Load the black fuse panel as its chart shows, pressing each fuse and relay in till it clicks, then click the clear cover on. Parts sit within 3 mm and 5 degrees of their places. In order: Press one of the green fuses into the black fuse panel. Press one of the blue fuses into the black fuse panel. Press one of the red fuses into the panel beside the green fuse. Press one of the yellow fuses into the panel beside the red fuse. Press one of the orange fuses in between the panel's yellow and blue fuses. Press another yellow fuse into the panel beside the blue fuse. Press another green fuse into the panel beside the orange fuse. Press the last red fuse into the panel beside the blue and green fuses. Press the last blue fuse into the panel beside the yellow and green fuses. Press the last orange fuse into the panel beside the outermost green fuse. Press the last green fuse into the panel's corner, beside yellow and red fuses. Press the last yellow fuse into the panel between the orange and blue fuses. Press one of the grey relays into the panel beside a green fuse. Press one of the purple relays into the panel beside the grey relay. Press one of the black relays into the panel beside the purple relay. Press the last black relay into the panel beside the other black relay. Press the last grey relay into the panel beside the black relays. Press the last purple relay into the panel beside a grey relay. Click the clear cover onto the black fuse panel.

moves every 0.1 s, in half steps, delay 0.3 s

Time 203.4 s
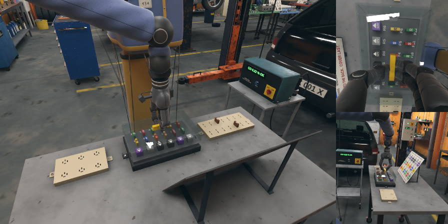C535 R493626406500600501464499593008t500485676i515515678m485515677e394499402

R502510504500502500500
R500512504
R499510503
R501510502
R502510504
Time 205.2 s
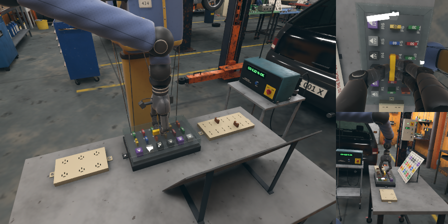C535 R493633406499600501465499594007t500485675i515515677m485516677e396504401

R502496504t500497500i500502500m500502500
R500494504t500497500i500503500m500503500
R500492504t500501500i500499500m500499500
R502484504t500492500i500508500m500507500
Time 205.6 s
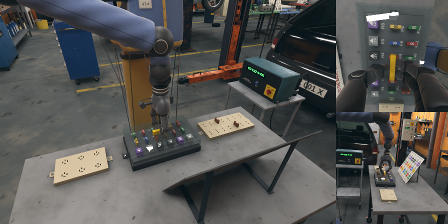C535 R493633406499600501464498593012t500483675i515517678m485518678e396503401

R502472504t500494501i500505500m500504500
R501456502t500487501i500512500m500511500
R501442502t500495501i500504500m500504500
R502426504498498501500t500489500i500510500m500511500
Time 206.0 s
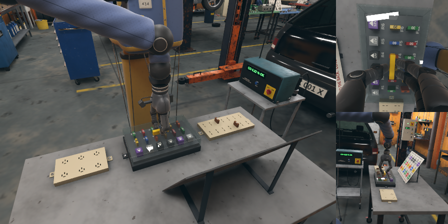C535 R493631406500600501464499593021t500478676i515521678m485521678e395502402

R502416504t500492500i500508500e488450508
R501424502e493436510
R501438502500498500500e501428513
R502456504e498448510
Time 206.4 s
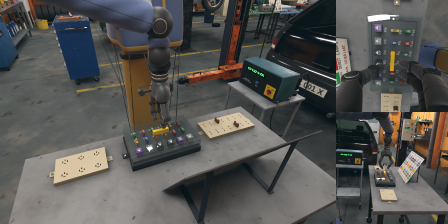C535 R493618406500600500464500593041t500467677i515531678m485531678e393496402

R501468502e496476506
R501484502
R501492502
hold
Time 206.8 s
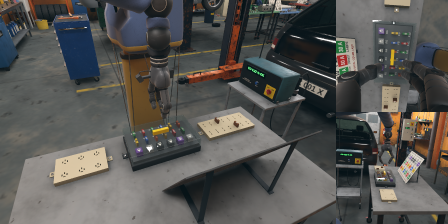C535 R493606406500600500463500593050t500463677i515536678m485535678e392482405

R502496504
hold
hold
hold
